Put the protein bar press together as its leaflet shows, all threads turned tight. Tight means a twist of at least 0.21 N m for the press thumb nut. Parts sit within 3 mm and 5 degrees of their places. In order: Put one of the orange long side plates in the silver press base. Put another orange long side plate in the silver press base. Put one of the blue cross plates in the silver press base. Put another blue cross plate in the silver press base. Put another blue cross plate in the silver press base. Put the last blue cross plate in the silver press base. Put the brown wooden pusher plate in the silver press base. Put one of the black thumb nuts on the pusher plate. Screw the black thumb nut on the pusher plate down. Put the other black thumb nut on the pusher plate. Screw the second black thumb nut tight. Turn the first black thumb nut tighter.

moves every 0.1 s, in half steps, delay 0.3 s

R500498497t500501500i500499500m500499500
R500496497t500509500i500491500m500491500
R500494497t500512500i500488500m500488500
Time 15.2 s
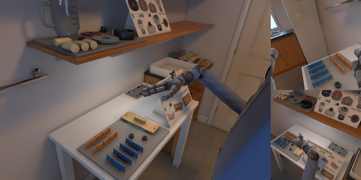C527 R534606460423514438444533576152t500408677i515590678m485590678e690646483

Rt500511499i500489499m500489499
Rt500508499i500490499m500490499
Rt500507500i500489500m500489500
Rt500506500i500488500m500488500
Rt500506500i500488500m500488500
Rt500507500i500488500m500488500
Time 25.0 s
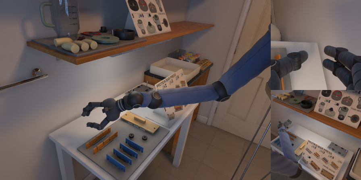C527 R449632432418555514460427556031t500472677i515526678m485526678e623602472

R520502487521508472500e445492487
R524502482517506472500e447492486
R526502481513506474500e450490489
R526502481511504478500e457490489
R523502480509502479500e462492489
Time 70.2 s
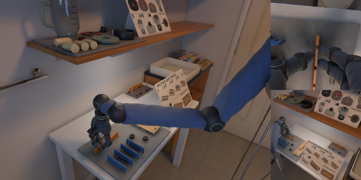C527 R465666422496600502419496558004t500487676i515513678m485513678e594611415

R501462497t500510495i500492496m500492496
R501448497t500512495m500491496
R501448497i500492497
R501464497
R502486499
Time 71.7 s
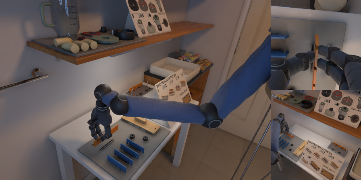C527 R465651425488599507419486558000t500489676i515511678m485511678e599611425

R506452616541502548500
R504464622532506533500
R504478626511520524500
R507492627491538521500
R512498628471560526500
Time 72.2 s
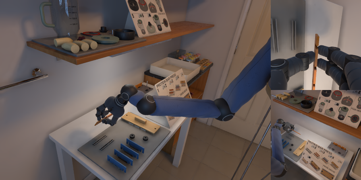C527 R465639451447576537438435545000t500489676i515511678m485511678e622611449

R516500626456576532500
R521500623447586532500
R524492622442592528500
R525490614438596521500e389474482
R526496604436596513500e380454540
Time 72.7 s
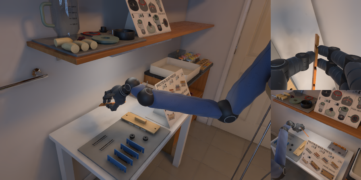C527 R468638485450574546482440578000t500489676i515511678m485511678e619616431

R525510594436592499500e384436604
R525526585436586488500e396420646
R526538579439584481500e413412652
R530542577444584478500e425418620
R539538581452590479500e427420594
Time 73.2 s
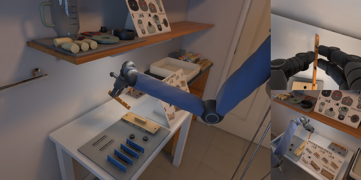C527 R475640513474591531558489580000t500489676i515511678m485511678e593605442

R546530586460596481500e426422573
R554514591476600486500e446434560
R561500592491602491500
R571492598501600493500e486458549
R576490602501594493500e497470543
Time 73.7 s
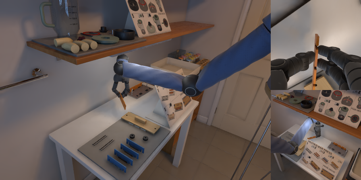C527 R485651534501600498599499514000t500489676i515511678m485511678e578586466

R580490606502568495500e505478538
R581490604501536497500e506478536
R582490601502514499500e505474538
R584490600
R583490600
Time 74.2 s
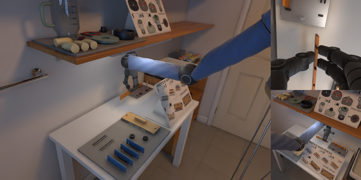C527 R504650561504600494581493442000t500489676i515511678m485511678e581580479

R585490599
R585496599
R582506596
R556530567
R527554528
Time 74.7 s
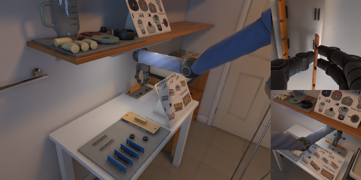C527 R526650588504600493579493439000t500489676i515511678m485511678e585572490

R505552502
R500532496
R500510496
hold
R503496496
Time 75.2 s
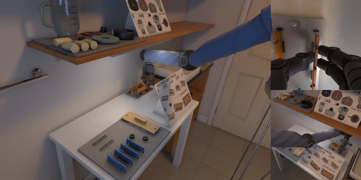C527 R536660600504600493579493439000t500489676i515511678m485511678e582566494

hold
hold
hold
R504494495
R506492494
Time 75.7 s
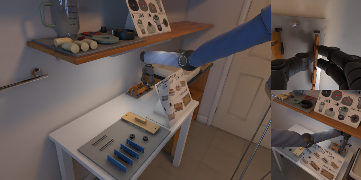C527 R536662600504600494579493439000t500489676i515511678m485511678e581567494

hold
hold
hold
R504500495
R504506495497502499500
R504508495
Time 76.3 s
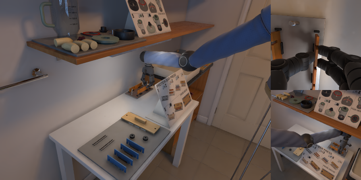C527 R536662600504600494579493439000t500489676i515511678m485511678e582567493

R503504498498500501500
R504504495
R504504495t500510496m500490496
R504506495
R503504496
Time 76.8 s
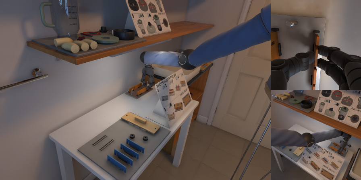C527 R536664600504600492579492439000t500489676i515511678m485511678e581565495

R504504495
hold
hold
R504492495
R504480495e503498505
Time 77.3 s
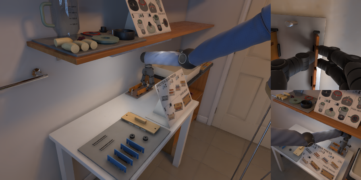C527 R536665600504600493579493439000t500489676i515511678m485511678e581565495

R503476496
R504480495
R505486497
hold
hold
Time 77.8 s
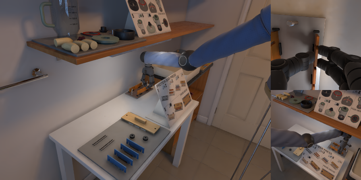C527 R536663600504600493579493439000t500489676i515511678m485511678e582567494

R503494496
hold
R503498496
R503502496503498501500
R503504496
R504504495
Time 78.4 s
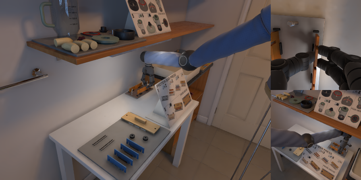C527 R536662600504600493579492439000t500489676i515511678m485511678e582566494

R503502496
R503506496
R503506496
R503504496
hold
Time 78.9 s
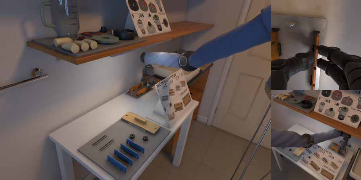C527 R536665600504600494579493439000t500489676i515511678m485511678e582567494

hold
Rt500507497i500494498m500493497
R504498495t500502499i500498499m500498499
Rt500499500i500501500m500501500
R504494495t500498500i500502500m500502500
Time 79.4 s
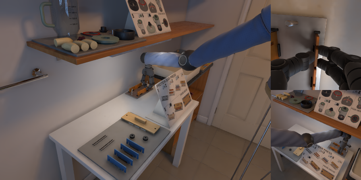C527 R536666600503600494579493439000t500489676i515511678m485511678e581566494

R503476496t500497500i500503500m500503500
R502456495t500496500i500504500m500504500
R495432487505500502500t500488500i500512500m500512500
R483422473509500504500t500488500m500512500
R456432447518500511500m500509500
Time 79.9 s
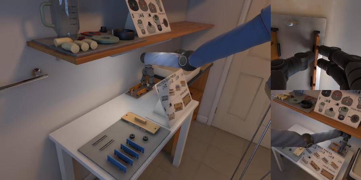C527 R536663600503600494579494440006t500486676i515514678m485514678e582568493

R436450426527500515500
R422466406529500518500
R421468400528500521500i500501500
R424470393527488519500
R430470390528472514500e485560355
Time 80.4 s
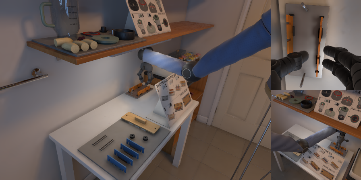C527 R526649590496600507580508440029t500473676i515525678m485525678e586582480

R436470387530454508500e506558359
R444472380533440502500e521556362
R453476375537430496500e538554371
R463478372536424491500e554550383
R473482371539422487500e573548397
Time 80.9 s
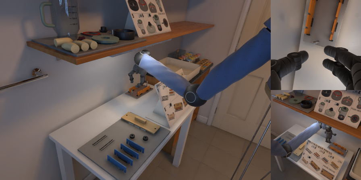C527 R505641561476592530588534466030t500473676i515526678m485526678e586603438

R483486367540422485500e586544413
R493490364539424483500e597540427
R501490367536428482500e603534447
R507496365534434483500e607528463
R513500367528442484500e606520477
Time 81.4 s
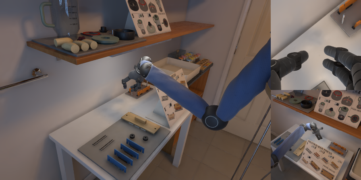C527 R496636528463585538589522539030t500473676i515526678m485526678e609616417

R517504367516458488500
R520506367503474494500
R521514366493488495500
R522518368486494492500
R525520376484496488500
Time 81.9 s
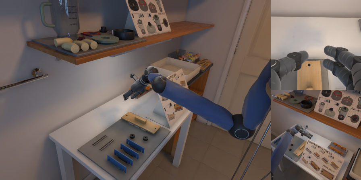C527 R499637494456581538562497579030t500473676i515526678m485526678e637620417

R526522382482498485500
R527526384482498480500e503472624
R527526384481498474500e484470610
R528526381481498470500e461476574
R529528376480498465500e443486534
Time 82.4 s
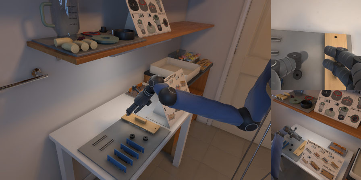C527 R505643461462589527558500581030t500473676i515526678m485526678e646616443

R526532387482500464500
R520536413486500471500
R514536444489500481500
R510530474
R503518494498500497500
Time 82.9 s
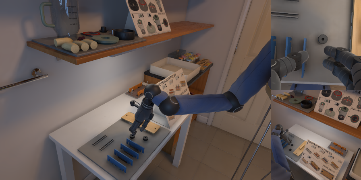C527 R513652432487598515558495581030t500473676i515526678m485526678e635610457

hold
R499500498
hold
hold
hold
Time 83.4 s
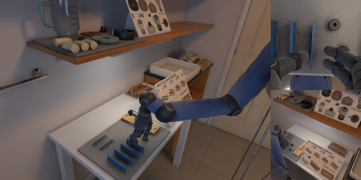C527 R514658427493599511558495582030t500473676i515526678m485526678e634612452

hold
R499498498
hold
hold
R501498497
hold
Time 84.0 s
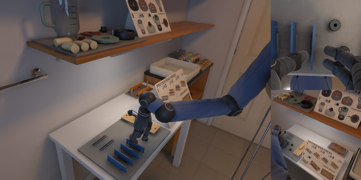C527 R514658427493599511558495582030t500473676i515526678m485526678e634612452

R501500497t500503500i500496500m500496500
R498512492t500504500m500495500
R498524488499500503500i500496500m500495500
R499530489t500504500i500495500m500495500
R500530496t500504500m500495500
R501522497t500504500i500495500m500495500
R502514499t500504500i500495500m500495500
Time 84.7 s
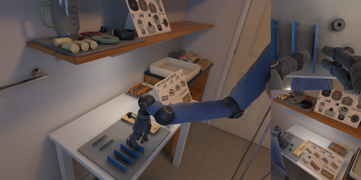C527 R513662426492599510558496582021t500477676i515521678m485521678e636614446

R502504499t500504500i500495500m500495500
Rt500504500i500495500m500495500
Rt500504501i500495500m500495500
Rt500504501i500495500m500494500
Rt500504500i500495500m500495500
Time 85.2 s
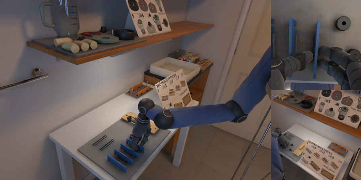C527 R513666426492599511558496582008t500483676i515514678m485513678e637615443

R501494497t500500499i500498500m500499500
R501480497t500505498i500497499m500496498
R501462497t500510496i500494497m500493496
R500448500t500514494i500492496m500491495
R500448500t500512495m500491496
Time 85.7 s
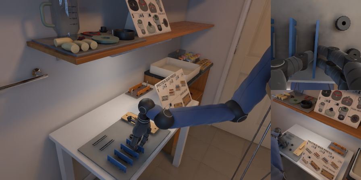C527 R513665426492599511558496582003t500485677i515510678m485510679e636615444

R501466497t500512495i500491496
hold
R503496496
hold
R502494499
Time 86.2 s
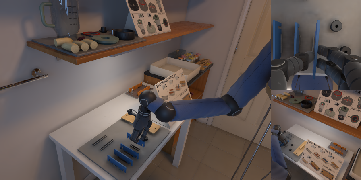C527 R513656426492599511558496582000t500487676i515510678m485509678e634612452

R500482504
R498468517498500501500
R497460548497500504500
R498458574495500507500
R494462600495500512500e525510475
R487470613496500514500
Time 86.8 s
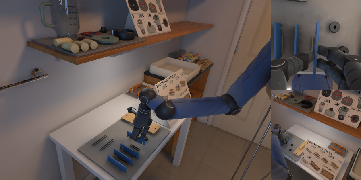C527 R513652429491599510557497582000t500487676i515510678m485509678e634612453

R483474622499500514500
R480476624500502516500
R478480625503502517500
R477482623504502516500
R477482623504502516500
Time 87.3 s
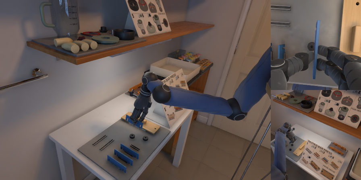C527 R509644457480598505557508582000t500487676i515510678m485509678e636616440

R476484621505502513500
R474488622507502512500
R473490623507502512500
R474492622506502510500
R476492621509502509500
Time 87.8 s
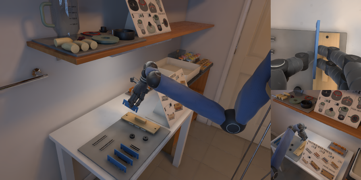C527 R503640490467594505556516581000t500487676i515510678m485509678e616617420

R480496624510504506500
R482498623509504504500
R485500625508504502500
R489502623507504501500
R499504625509504500500
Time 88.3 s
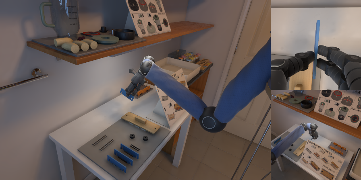C527 R497640523459591509556517581000t500487676i515510678m485509678e588607418

R508504624510504497500
R520506622507504492500
R531510616505504484500
R544514604504502475500e521470628
R552516588500502468500
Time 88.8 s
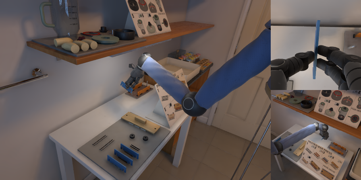C527 R497643556461591514558513581000t500487676i515510678m485509678e575597436

R552524567498502464500
R547538547496500468500
R533540525496500477500
R514528508
R503514498
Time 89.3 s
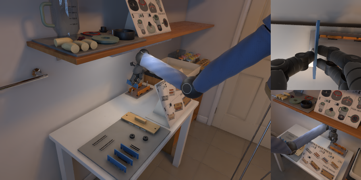C527 R508648578483597514560500580000t500487676i515510678m485509678e582592462

R500504496
hold
hold
hold
hold
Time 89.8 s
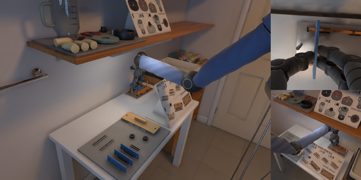C527 R512656581493599512560495580000t500487676i515510678m485509678e584588468

R503494498
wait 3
R503498498502500499500
R503502498
R503506498502500499500
R501508497
R501514497
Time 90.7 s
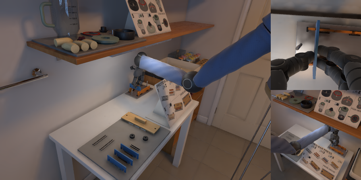C527 R513656582493599513560494580000t500487676i515510678m485509678e584589468

R501518497
R503520496
R503518496
R501518497t500511496i500490496
R501516497
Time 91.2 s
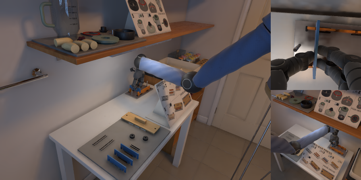C527 R513661582493599513560494580000t500487676i515510678m485509678e582589467

R501512497
R503506498
R503500498
hold
hold
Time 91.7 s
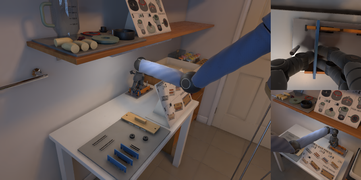C527 R513666582493599513560494580000t500488677i515510678m485510678e581588466

Rt500505498i500495498m500495498
R501496497t500499500i500499500m500499500
R501494497t500498500i500502500m500502500
R502490499t500498500i500503500m500503500
R502476499t500497500i500504500m500504500
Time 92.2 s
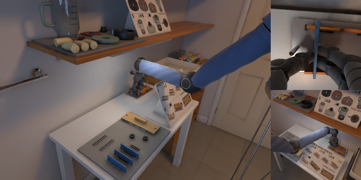C527 R513666582493599513560494580001t500487677i515510678m485510678e581588466

R502456499t500493500i500508500m500508500
R503428496t500488500i500513500m500513500
R496410493
R463420475
R425444452500500500500
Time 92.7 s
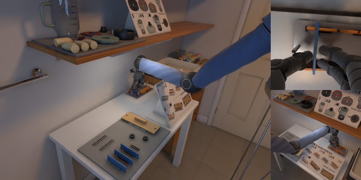C527 R513658582493599513560493580017t500479677i515519678m485518678e583589467

R404462427504500503500
R409470411509500509500
R428472396515500515500
R449472384520500519500
R474472379521500521500
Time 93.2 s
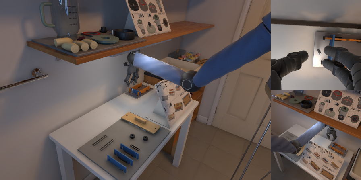C527 R495645568491598517560492580031t500473677i515526678m485525678e580589464

R490474375519500521500
R503478374513500520500
R512482370509500516500
R519486370507500512500
R524490372503498510500
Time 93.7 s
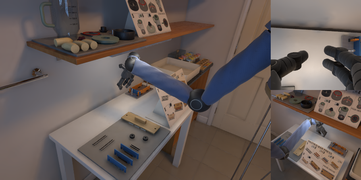C527 R486638538474591532562490578031t500473677i515526678m485525678e589605436

R527492372499498507500e567530451
R530494373498498505500e574526477
R528498374497498504500e593524519
R528502374495498503500e609520563
R528506374492496502500e611508587
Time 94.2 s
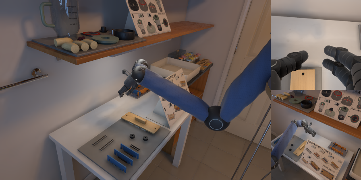C527 R491635504465587534561494579031t500473677i515526678m485525678e607614420

R528508374492496502500e595500580
R525508373491496500500e567494566
R520508372487496498500e541490548
R516510369485494494500e513486548
R514514369485494490500e487482546
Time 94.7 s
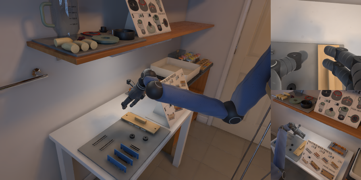C527 R498638471463588531560498580031t500473677i515526678m485525678e633615445

R510518371482496485500e462480542
R511522372482498476500e443482525
R509528373481498467500e428488499
R508536383484498463500e425498469
R504544408487498468500e443512447
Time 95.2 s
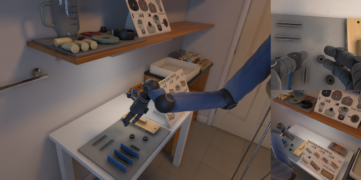C527 R502644438472594519559501581031t500473677i515526678m485525678e628607464

R502548439490498478500e469520441
R503540469493500488500e492520449
R503526489
R502512499
hold
